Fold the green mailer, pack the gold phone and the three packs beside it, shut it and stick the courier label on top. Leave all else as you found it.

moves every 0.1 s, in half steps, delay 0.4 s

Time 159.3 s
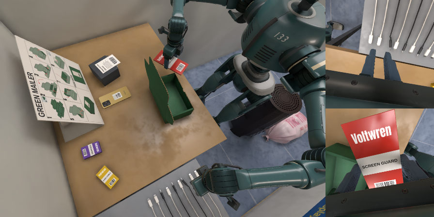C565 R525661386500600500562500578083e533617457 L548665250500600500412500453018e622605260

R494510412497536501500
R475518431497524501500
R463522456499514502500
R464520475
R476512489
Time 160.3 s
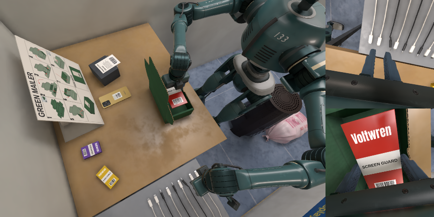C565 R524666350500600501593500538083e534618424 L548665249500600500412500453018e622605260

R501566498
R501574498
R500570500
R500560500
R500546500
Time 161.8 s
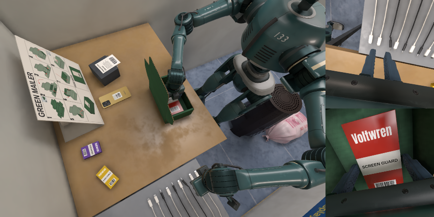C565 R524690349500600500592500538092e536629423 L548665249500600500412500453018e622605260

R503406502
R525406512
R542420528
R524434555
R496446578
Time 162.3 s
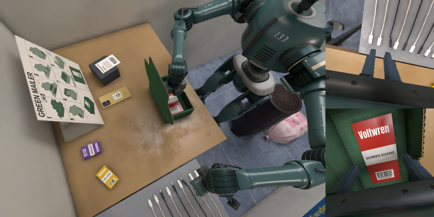C565 R524674349500600500592500538092e534622424 L548665249500600500412500453018e622605260

R469458588
R455464589
R448466590e499468580
R446466589e504462580
R446466589e509474578
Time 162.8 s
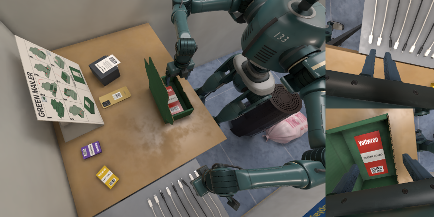C565 R527657365499600500592501538092e531615439 L548665250500600500412500453018e622605260

R449468588
R447466587
R448466585
R453470579
R458474571
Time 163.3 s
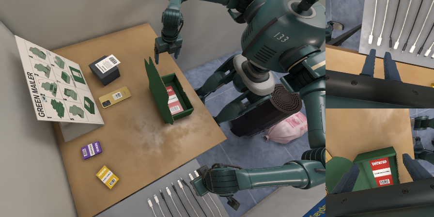C565 R513648389500600500592500538092e533608460 L548665249500600500412501453018e622606260

R465478558e514478533
R472482546e511470525
R484490525
hold
R500500500
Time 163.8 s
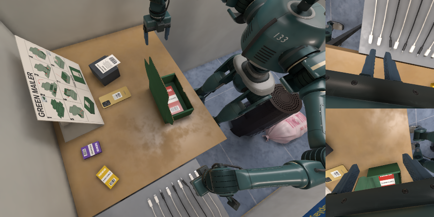C565 R501640409500600500592500538092e537604472 L548665249500600500412500453018e622606260

hold
B501500501
B507497504
B519491509
B533485515
B545481521
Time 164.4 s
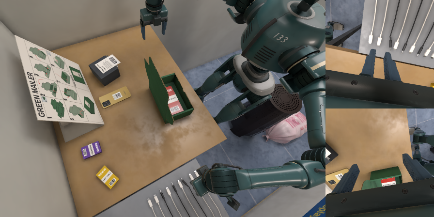C565 R499638412500600500592500538092e538602474 L548665249500600500412500453018e622606260

B552478524
B555476526
B554477525
B548479523
B539483519
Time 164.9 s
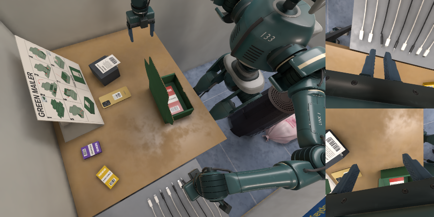C565 R478638405500600500590500544092e513602469 L537665245500600500415500448018e610606260

B527488513
B513494506
hold
hold
hold
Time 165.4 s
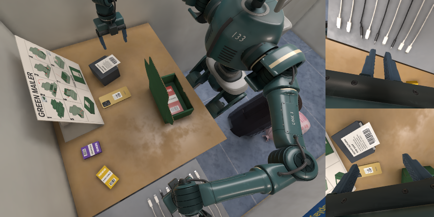C565 R452639394500600500586500551092e482602461 L523665239501600500419501441018e595606260

hold
hold
hold
R502514476497526501505
R500528452495554502500
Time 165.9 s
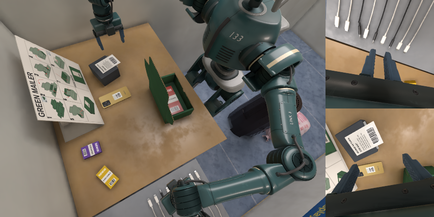C565 R452638393500600500586500551092e481602460 L523665239500600500419500441018e594606260

R498536437494568503500
R499536436492572502500
R501536436492572502500
R501536436492572502500
R499538436494572503500
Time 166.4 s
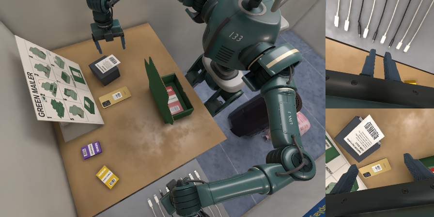C565 R451643385498600497598502521097e479603455 L523665239500600500419500441018e594606260

R499538436492574502500
R498538437492574502500
R497538439492572502500
R499542440494568503500
R500548447494562503500
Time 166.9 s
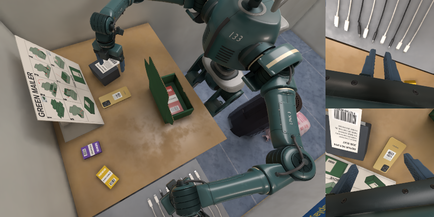C565 R451653368493600493589503455097e478608443 L523665239500600500419500441018e594606260

R500548463496542503500
R501542482497522501500
R501524494
R500508500
R500500500499500502500
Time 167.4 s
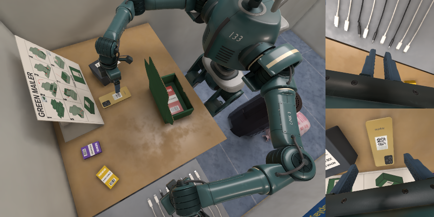C565 R451665354487599493551501414097e478614430 L523665239500600500419500441018e594606260

hold
hold
hold
hold
hold
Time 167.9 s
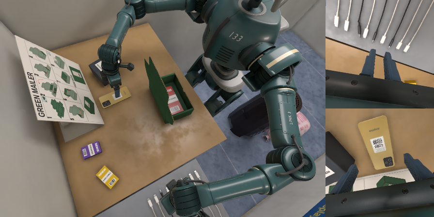C565 R451668353486599493548500412097e478615430 L523665239500600500419500441018e594606260

R501498503
hold
R500500500
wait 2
R498522499
R497546498
R495564497500498500500
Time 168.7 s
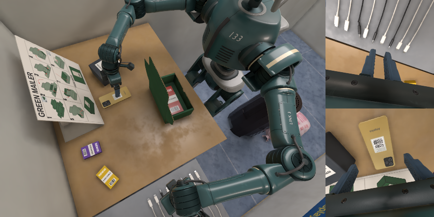C565 R451668353486599492548500412097e478615430 L523665239500600500419500441018e594606260

R494570499
R497566498
R497556498
R497542498
R498530499500500500460
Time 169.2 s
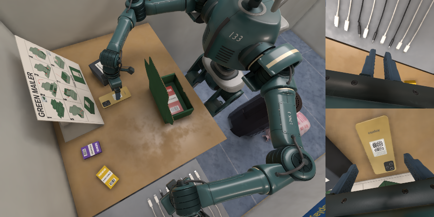C565 R450678353486599493548500413097e479621429 L523665239500600500419500441018e594606260

R500514500500500500460
R498502499500500500460
R498498499500500500460
R500498500500500500460
R500498500500500500490
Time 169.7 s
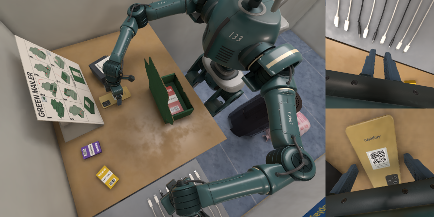C565 R449690352487599493549500413089e481625427 L523665239500600500419500441018e594606260

R500498500500500500490
R500498500500500500490
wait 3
R500474500
R500446500
R500424500
R500416500
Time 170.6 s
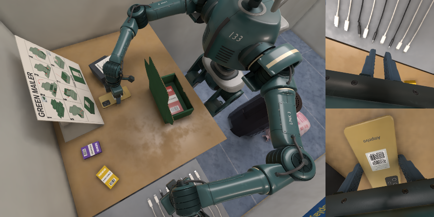C565 R449690352487599493549500413074e481625427 L523665239500600500419500441018e594606260

R498416499
R501424498
R500440500
R500454500
R500476500
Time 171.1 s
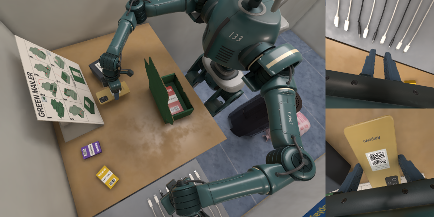C565 R449674352486599492549500413074e479617428 L523665239500600500419500441018e594606260

hold
hold
hold
hold
R500498500 B499501497
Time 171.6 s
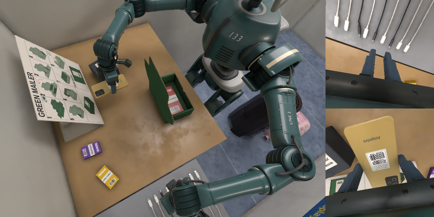C565 R449662352486599493549500413074e478612428 L523665239500600500419500441018e594606260

B497503489
B495506476
B492509463
B490512452
B488515443
B487518435
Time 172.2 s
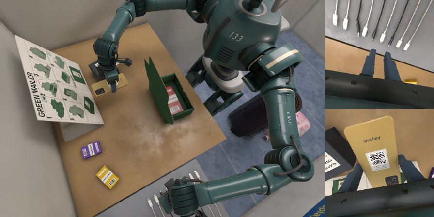C565 R449662355486599493547500412074e480612429 L520665240500600500418500443018e593606260

B485519429
B485520424
B484520422
B484520422
B485520425
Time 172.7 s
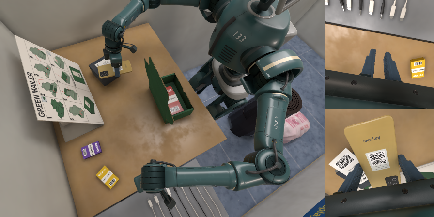C565 R454662383485599496525500403074e501612450 L497665256501600500407501463018e572606258

B486519430
B487517436
B489514444
B491511454
B493509466
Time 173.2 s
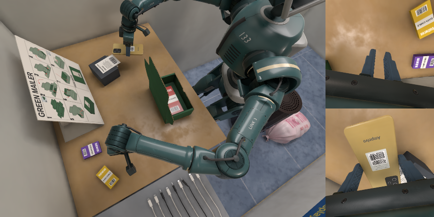C565 R469662416485599500497500400074e533612466 L474665281501600500400501491018e546606263

B495506478
B498502490
hold
hold
hold
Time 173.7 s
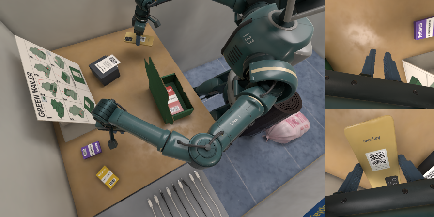C565 R480662432485599503482500402074e551612472 L465665298501600500400501506018e533606268

hold
hold
hold
R520498477500482500500
R541496454500462500500
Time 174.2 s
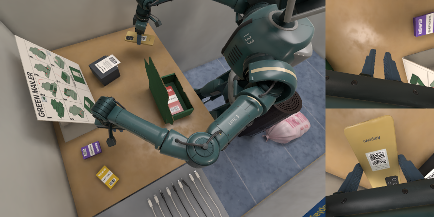C565 R481662432485599503481500402074e552612472 L465665298500600500400500507018e533606268

R559494435500444500500
R571496425500434500500
R581496421498430499500
R587498422498430499500
R588498425498428499500
R588498425498428499500
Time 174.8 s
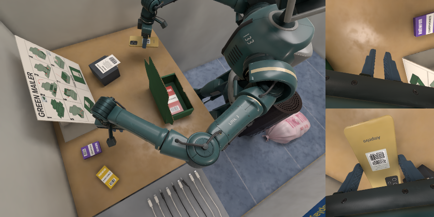C565 R490661422484599499512501401075e553613474 L465665299500600500400500507018e533606268

R588498425498428499500
R587498422500428500500
R574500413500428500500
R556500403499428497500
R540498396499428497500
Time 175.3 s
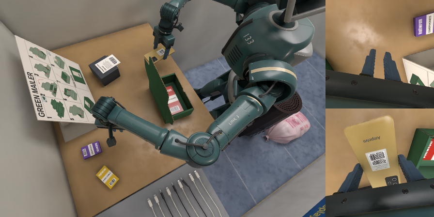C565 R510661403488599490566500425075e554614474 L465665299500600500400500507018e533606268

R531498391498430499500
R525500390499430502500
R517502392499434502500
R497510407497448501500
R475518426498464499500
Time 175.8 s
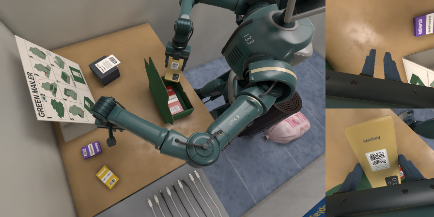C565 R528661379498599485599500483075e546615460 L465665299500600500400500507018e533606268

R465520453500480500500
R465518473499492502500
R476510489
R489504499
hold
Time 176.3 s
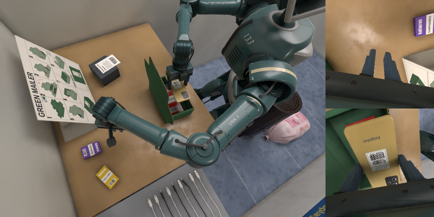C565 R529663353506599486594499535075e540615434 L465665298500600500400500507018e533606268

hold
hold
hold
hold
R499498502
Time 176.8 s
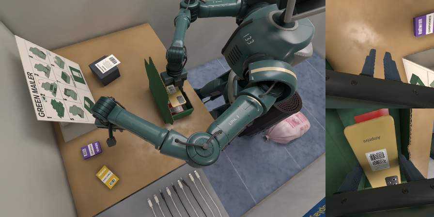C565 R524666349506599486592500538074e540616430 L465665299500600500400500507018e533606268

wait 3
R501520498
R500544496
R502562497
R501566498
R500562500
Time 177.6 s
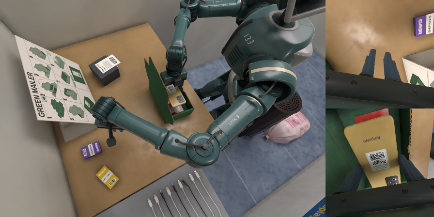C565 R524667349506599486592500538074e540617430 L465665299500600500400500507018e533606268

R500554500
R500542500
R500530500500500500510
R502516501500500500507
hold
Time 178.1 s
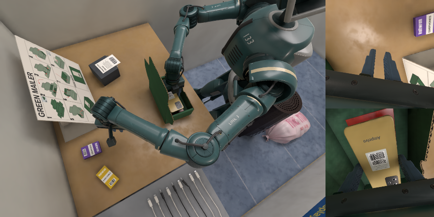C565 R524684349506599486592500538074e542625429 L465665299500600500400500507018e533606268

hold
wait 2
R498470499 L482500488490522506540
R498440499 L461498476482544513540
R502414501 L449498472477554517540
R509404505 L449498472477554517540
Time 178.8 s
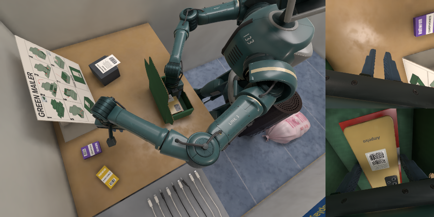C565 R524688349506599486592500538081e542627429 L465665299500600500400500507018e533606268

R532410520 L448496471474554518536
R554428539 L448496471474556518500
R550444567 L448498473475556516500
R534456590 L448502473477556517500
R520464603 L450508474477554517500
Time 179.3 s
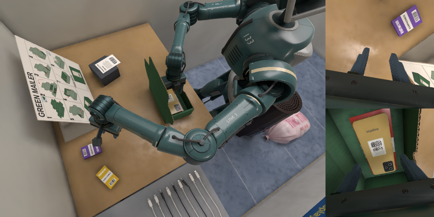C565 R526669350506599485592500538081e540616432 L454665292485598486412493546052e531605271

R514466606 L454516476478550515500
R511468607 L468524484484534512500
R510468609 L483528493492516507500
R511468607 L495518497498506503500
R511468607
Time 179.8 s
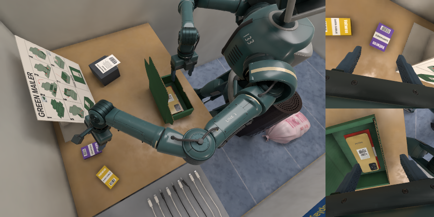C565 R536656371505599485592501538081e544611455 L440665285461590479447497585075e531607271

R509468606 L502500501500500500500
R509468606
R509472599
R509474587
R507478573
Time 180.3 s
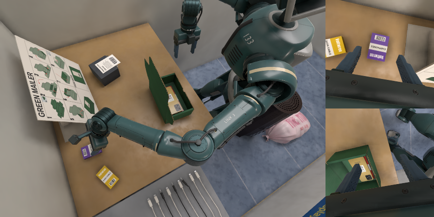C565 R539646399505599485592501538081e557608480 L437670284454587479458500591075e531609270

R505484558
R503492531
R501496510
hold
hold
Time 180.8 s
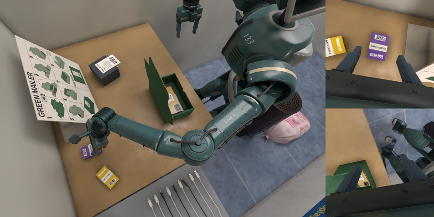C565 R541639422505599485592501538081e573607494 L437670284455587479458500591075e531609270

L493522496
L487544495
L483562493
L482566492500502500500
L482562492
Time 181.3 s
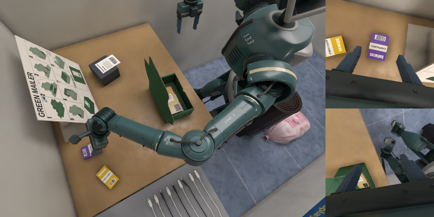C565 R542638424506599486592500538081e574607495 L437670284454586479458500591075e531609271

L485552494
L490540494
L493528496500500500460
L496514500500500500460
L498502499500500500460
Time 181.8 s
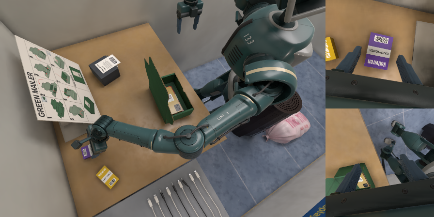C565 R542638424506599486592500538081e574607495 L432686281455587479459500591075e527617278

L500498500500500500460
L500498500500500500490
L500498500500500500490
L500500500500500500490
L500500500
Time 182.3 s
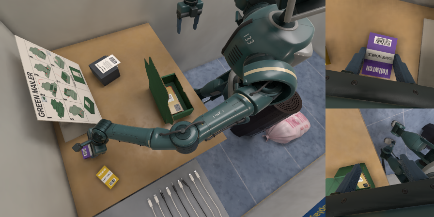C565 R542638424506599486592500538081e574607495 L431691281455587479459500591054e526619280

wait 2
L500476500
L500448500
L501426498
L502420501
L502422501
L500430500
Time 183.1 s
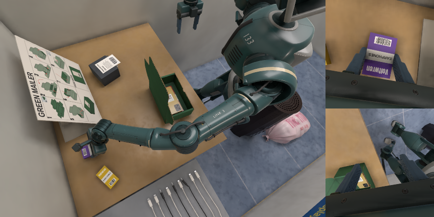C565 R541639424506599486592500538081e574607495 L431689281455587479459500591053e526618280

L501444498
L500458500e503474495
L500476500
hold
hold
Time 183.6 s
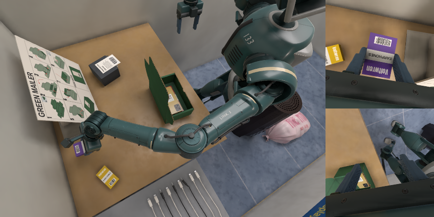C565 R542638424506599486592500538081e574607495 L431668281455587479459500591053e528609275

hold
B500498504
B500494517
B499487534
B499481550
B499477560
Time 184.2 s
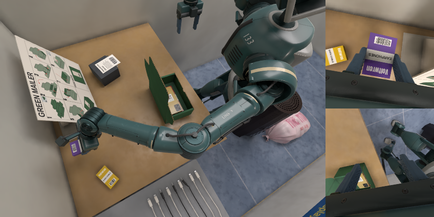C565 R542638424506599486592500538081e574607495 L431664281455587479459500591053e528606275

B499475566
B499475566
B499477560
B500481549
B500487534
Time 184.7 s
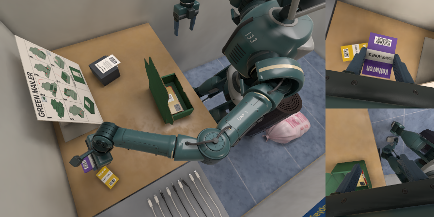C565 R536638420508599487585500553081e554607495 L450664261459587472445500583053e550606270

B500495516
hold
hold
hold
hold
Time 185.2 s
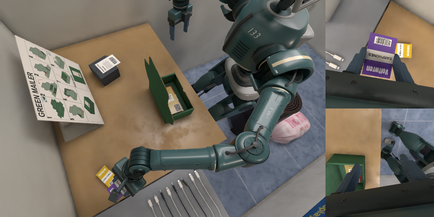C565 R531639415510599489574500567081e537607492 L475664242464587465431500572053e569606269

hold
L524490514500474500500
L551480531500448500500
L567472540500432500500
L574472544500426500500
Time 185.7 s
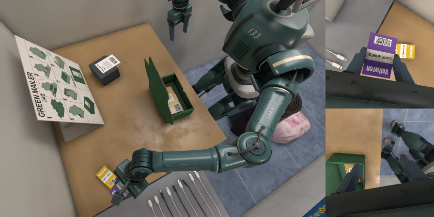C565 R531638414510599489574500567081e537607491 L475664242464587465431500572053e568606269

L575472546500424500500
L577472547500422500500
L577472550501422498500
L577472550501424498500
L578472553501424498500
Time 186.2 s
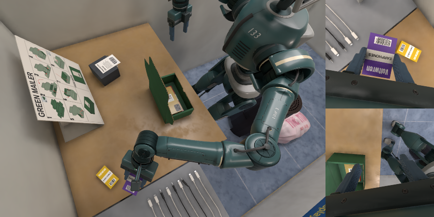C565 R531638414510599489574500567081e537607491 L490658251485587452404500528053e571602267

L578472553500422500500e501472503
L578472553500422500500e506458501
L578470553501424498500e514454499
L576470552501424498500e521458496
L577470550503422499500e530458492
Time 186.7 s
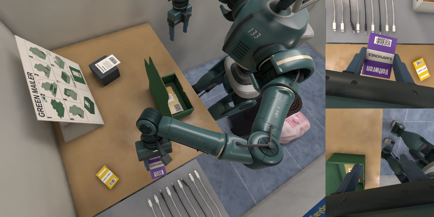C565 R531639414510599489574500567081e537607491 L510651264519587454408499460053e571598268

L577472550503422499500e542462487
L576472552503422499500e547480481
L574472553501424498500e555496476
L569474552501424498500e561506472
L561482555502422501500e563512473
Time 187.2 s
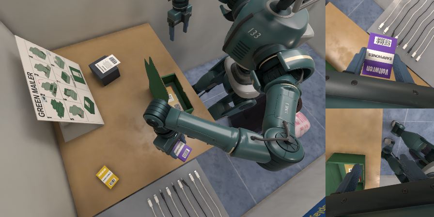C565 R531638414510599489574500567081e537607491 L530643277544587478456500410053e578587266

L547492559502422501500
L523512570503424499500
L496530580503424499500
L483542584503424499500
L483544584502424501500
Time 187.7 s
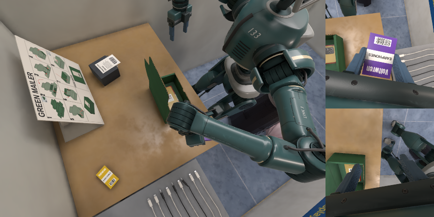C565 R531638414510599489574500567081e537607491 L548637291548587511524500403053e594589259

L483544584502422501500
L481544583502422501500
L479544582502424501500
L477544581502424501500
L475544578501422503500
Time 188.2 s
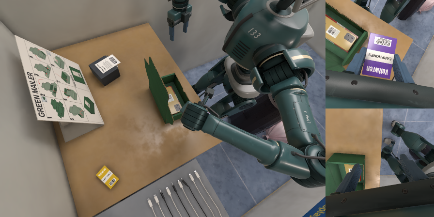C565 R531638414510599489574500567081e537607491 L547646313530587540580500441053e598594257

L471544573501424503500
L459546557502434501500
L447548537503448502500
L449538513502470501500
L459526495502488501500
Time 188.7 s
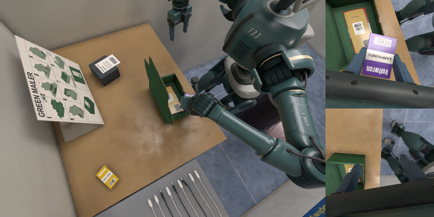C565 R531638414510599489574500567081e537607491 L542657332501587549600500500053e598596256

L474512493
L490504497499498502500
hold
hold
L499526506
